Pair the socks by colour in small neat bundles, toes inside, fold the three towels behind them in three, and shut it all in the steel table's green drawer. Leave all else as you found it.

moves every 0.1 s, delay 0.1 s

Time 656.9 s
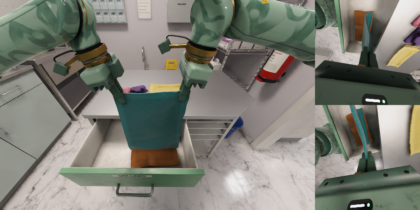C540 R519553320486599508500491600003e593515289 L472552318524597509500491600003e396525287 E500540

hold
hold
hold
hold
R500500499
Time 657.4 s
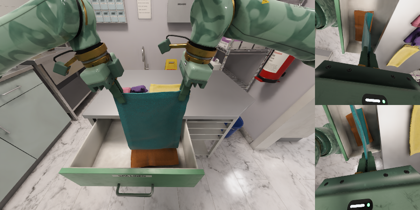C540 R519553320486599508500491600003e593515289 L472552318524597509500491600003e396525287 E500540

hold
hold
hold
hold
hold
hold
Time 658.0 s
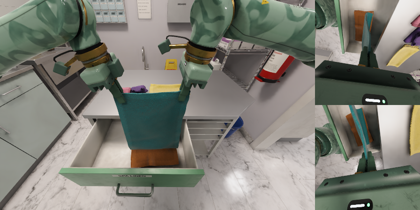C540 R519553320486599508500491600003e593515289 L472552318524597509500491600003e396525287 E500540

hold
hold
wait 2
R500501497 L500501497
R500503494 L500503495
R500505491 L500505492
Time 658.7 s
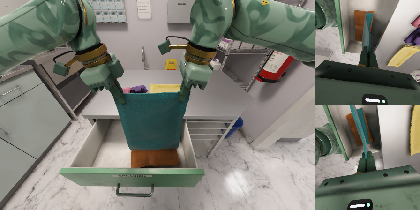C540 R519554319486599508500491600003e593515289 L472553317524597509500491600003e396525287 E500540

R500507490 L500507491
R499508489 L500508490
R499507489 L500507490
R500507490 L500507490
R500507490 L500508490
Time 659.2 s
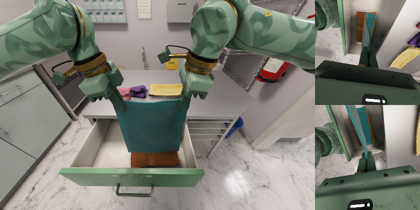C540 R519557314486599509500491600003e595517289 L472556313524597509500491600003e394527286 E500540

R500508490 L500508491
R500508490 L500507491
R500508489 L500508490499500500500
R500508489 L500508490
R500508489 L500508490
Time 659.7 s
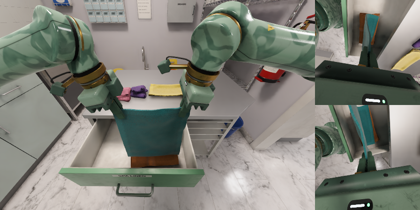C540 R519562309486599509500491600003e596520289 L472561308524597508500492600003e392529285 E500540

R500508488499501500500 L500508489
R500508487 L500508488499500500500
R500509487499500500500 L500508488
R500509488499500500500 L500508489499501500500
R500509489 L500508490499501500500
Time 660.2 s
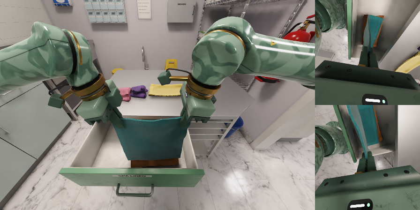C540 R519567303486599507500493600003e598523289 L472566303524597507500493600003e390531284 E500540

R500508491499500500500 L500508492499500500500
R500509493499500500500 L500509494499500500500
R500509496498500500500e500510502 L500510496498500500500
R500510499498500499500 L500510498498500500500
R500511502497500500500 L500510502497500500500
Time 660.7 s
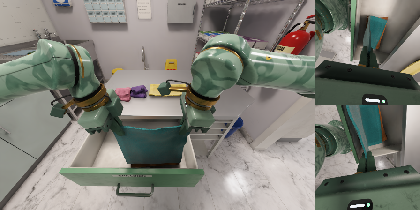C540 R519572300486599505500495600003e598526290 L472571300525597504500496600003e389534284 E500540

R500511505497500500500 L500511505497500500500
R501510507497501500500 L500511507497500500500
R500510507 L500510507
R500509507 L500509507
R500509508500500500500 L500508508
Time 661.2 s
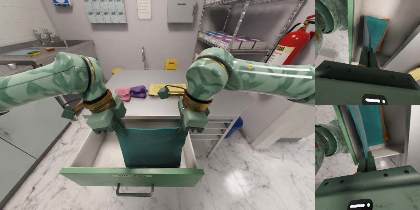C540 R519578303486599500501500600003e598530291 L472577303525597500500500600003e390538285 E500540

R500509509 L500509508
R500509509 L500509508
R500508509 L500508509
R500507509 L500508509
R500508509 L500508509
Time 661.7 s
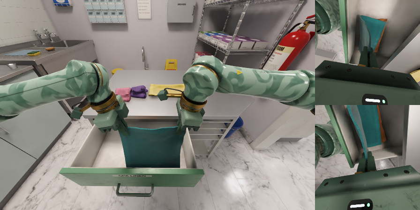C540 R519582308486599500500500600003e597533291 L472581308525597500500500600003e391542285 E500540

R500508509 L500508509
R501508509 L500508509
R501508508 L500509509
R500509508 L500509508
R500509509 L500509508
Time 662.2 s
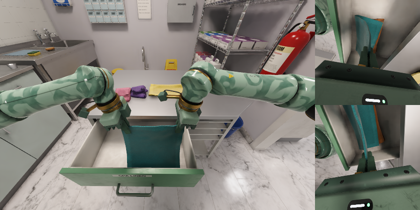C540 R519587313486599500500500600003e596535292 L472586313524597500500500600003e392546286 E500540

R500509509 L500508508
R500508508 L500508508
R500508508 L500508508
R500508508 L499509508
R500508508 L500508507
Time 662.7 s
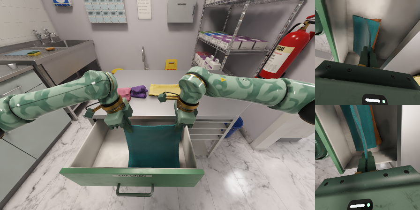C540 R519592317486599500500500600003e595538293 L472591318525597500500500600003e394549287 E500540

R500507507 L500507507
R500506505 L500505506
R500504503 L500504504e503507501
R500501502
hold
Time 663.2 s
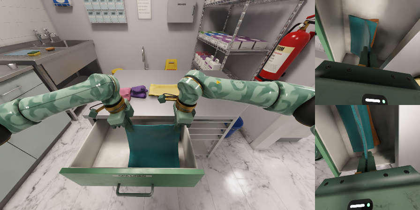C540 R519595321486599500500500600003e594540293 L472594321525597500500500600003e395552287 E500540

hold
hold
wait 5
R500501503 L500501503
R500503507499500500500 L500503507499500500500
R500505510 L500505509
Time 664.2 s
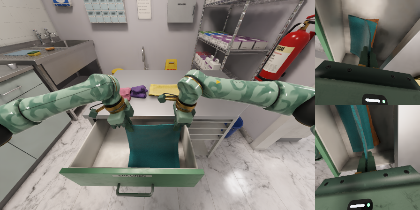C540 R519595321486599500500500600003e594540294 L472594321524597500500500600003e395552287 E500540

R500506510 L500506510499500501500
R501506509499500500500 L500507509499501500500
R501507508 L500507508499501500500
R500507506499500500500 L499507506499500500500
R500507504 L500507504
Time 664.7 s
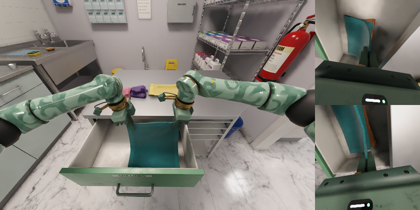C540 R519599326486599498500502600003e591541294 L472598326524597498501502600003e398554289 E500540

R500507502 L500507502
R500508501 L500508501
R500508499502500500500 L500509499502500500500
R500508497504500500500 L500509497504500500500
R500509495506501500500 L500508495506500500500
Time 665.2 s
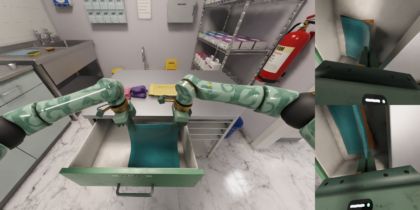C540 R519603328486599499500501600003e591544295 L472602328524597498500502600003e399557289 E500540

R500509494506500500500 L500508493506500500500
R500508494505500500500 L500508493505501500500
R500507494505500500500 L500507493504501500500
R500507493504500500500 L500507494504500500500
R500507492504500500500 L500507493504500500500
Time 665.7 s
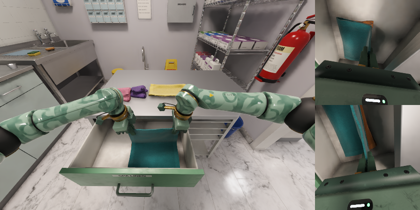C540 R519608325486599508500492600003e594546293 L472607325524597507501492600003e396561286 E500540

R500507492504500500500 L500507492504500500500
R500506492504500500500 L500506492504500500500
R500506492503500500500 L500506492504500500500
R500506492503500500500 L500506492504500500500
R500507492504500500500 L500506492504500500500
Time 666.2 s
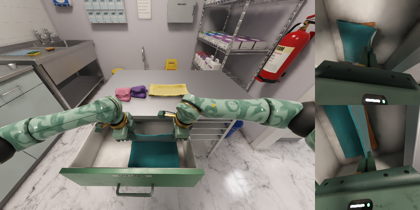C540 R519611321486598514500485599003e595549292 L472611321524596514500485599003e393564283 E500540

R500507492504500500500 L500507492503500500500
R500506492503500500500 L500507492503500500500
R500506493502500500500 L500507492
R500507493 L500507492
R500508492499501500500 L500507492499500500500
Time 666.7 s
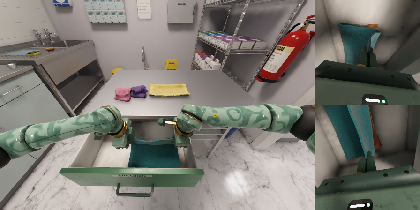C540 R519615317486597520500480598003e597551291 L472615317524595519500480598003e391566280 E500540

R501507492 L500507492
R500507493499500500500 L500507493498500500500
R500505495499500500500 L500505494
R500504496 L500503496
hold
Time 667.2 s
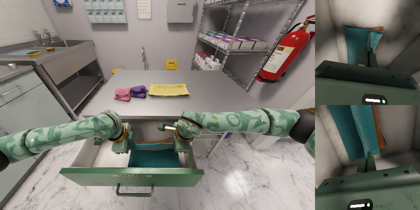C540 R519619314486597518500482598003e597553291 L472618314524596517500483599003e391568279 E500540

L500500499
hold
hold
R500501497498500500500 L500501497498501500500
R500504495497500500500 L500504495497501500500
R500506493495500500500 L500506493495500500500
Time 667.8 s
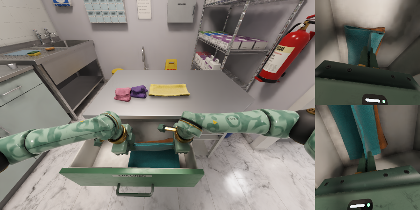C540 R519620313486598516500483599003e597554291 L472619313524596516500484599003e391569279 E500540

R500507492494500501500 L500507492494500500500
R499508491493500501500 L500508491494500500500
R500509491493500500500 L500509491494500500500
R500509491493500500500 L500509491493500500500
R500508491492500500500 L500508491492500500500
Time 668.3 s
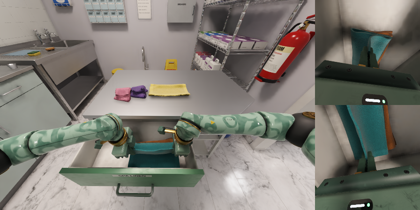C540 R519624309486599506500494600003e596556290 L472623309524597506501494600003e391570279 E500540

R500508492492500500500 L500507492492500500500
R500507493493500500500 L500507493493500501500
R500506494494500500500 L500506494494500500500
R500504495495500500500 L500504496495500500500
R500502497
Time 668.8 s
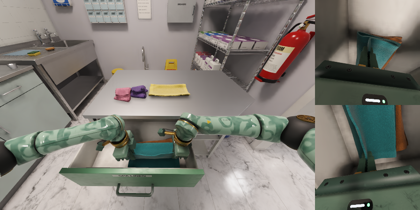C540 R519628306486599493500507600003e595559290 L472627305524597494501506600003e393571279 E500540

L500500499
hold
hold
R500500500500500500527 L500499499500500500527
hold
hold
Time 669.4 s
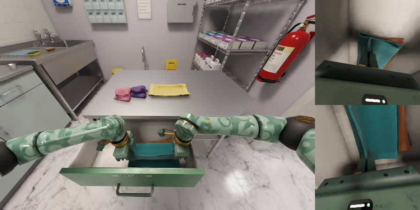C540 R519629305486599491500509600009e595560290 L472628305524597491501509600006e393571279 E500540

R500499499
R500499499500500500536 L500500500500500500536
hold
hold
hold
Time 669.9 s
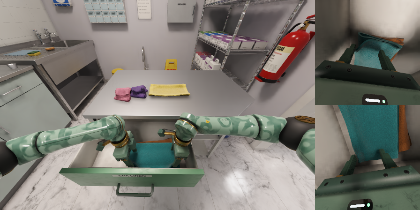C540 R519629305486599491500509600066e595560290 L472628305524597491501509600066e393571279 E500540

hold
hold
R500493500 L500493500
R500486500 L500486500
R500480501 L500479501
R500476502501500499497 L501476501500499500497
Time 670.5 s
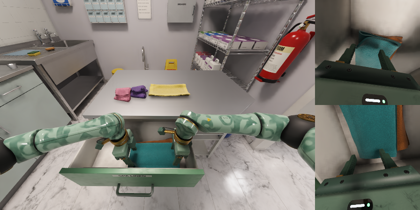C540 R519625305486599491500509600066e595558291 L472624305524597491501509600066e393570280 E500540

R500474503502500499500 L500475503502499500500
R500474504503500500500 L500475504503500500497
R500475504503500500500 L500475505503501500500
R500475505503500500500 L500475506503500500500
R500476506503500500500 L500477506503500500500
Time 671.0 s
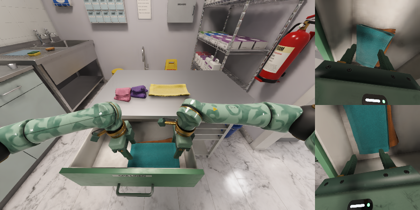C540 R519612307486599495500505600063e596551292 L472611307524597495500505600062e392563282 E500540

R500479506503500500497 L500479506503500500500
R500484505503500500500 L500483506503500500500
R500487505 L500487505502500500497
L500493502501500500497
L500497500500500500497
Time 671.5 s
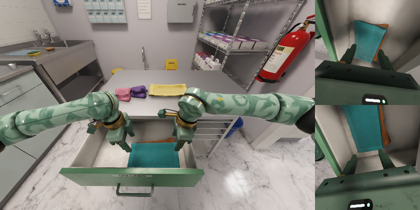C540 R519603310486599500500500600060e597545292 L472603310524597500500500600059e392557284 E500540

hold
R500499499
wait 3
R501485502503500500495 L503486502503500501496
R503470504506501499500 L506471504506500502492
R506460508509501499491 L509460509509500503491
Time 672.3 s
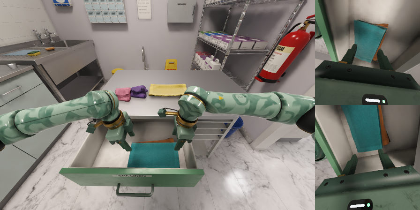C540 R519601310486599501500499600055e597543292 L472601310524597501500499600055e392555284 E500540

R509460513511500499500 L512460514510500503500
R513469521512500498494 L516469521512499503494
R517480527512500498500 L519480527513499503500
R521487536513501498495 L522487536514499503495
R524489543514501498492 L525489543514499503492
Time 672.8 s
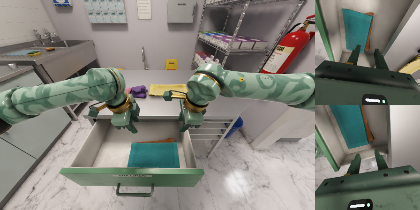C540 R525585319489597520501480598040e601532289 L479584320518596520500480598040e400544291 E500540

R525490549514501498494 L526491549514499503494e535504516
R524493552514501498492 L524493552514500502492
R519495552514501498500 L519496553514500502500
R514496550513500498496 L514497551513499502496
R510498550511500498500 L510499550512499502500
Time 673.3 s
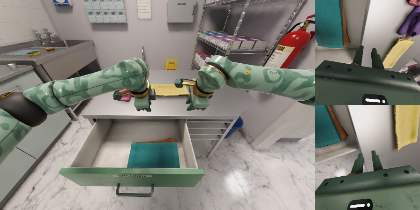C540 R536580344492590543501457590024e604531286 L491580344513590542500458591024e417545298 E500540

R507501550510501499496 L508501550510499501496
R505503551510501500500 L506503551510499501500
R503504550509500500496 L504504551510499501496
R503504549509500499500 L503505550510500501500
R501505548509500499500 L501507549509500501500
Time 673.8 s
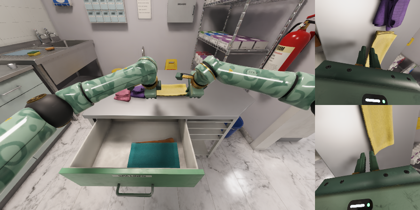C540 R541581371494581558501442582012e598536291 L495580371510582557500443582012e430549301 E500540

R500509543506500500500 L500510544507499500500
R500513537 L500512538
R499513528 L499512529
R498511521501500500500 L499510521
R498507511 L499506511
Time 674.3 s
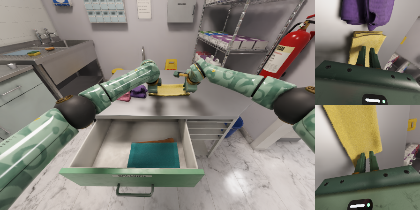C540 R542586392495577564500436577012e585542297 L496585392509577564500436577012e446549301 E500540

hold
hold
hold
hold
hold
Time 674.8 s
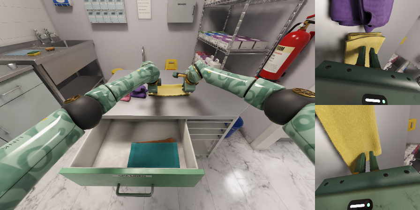C540 R541588395495576564500436577012e582543298 L496587395509576564500436576012e450549300 E500540

R500501501 L500501501
R500503502 L499503503500501501500
R499505503 L499504504
R499505503 L500503503
hold
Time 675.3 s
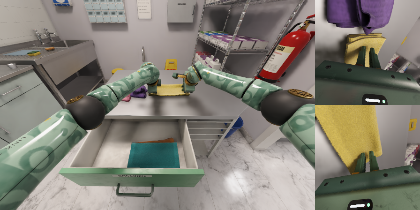C540 R541590396495577564500436577012e581544298 L496588397509576564501436577012e452549300 E500540

hold
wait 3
R500500500 L500501500
R500502500
R500503500
R500503499 L500501499
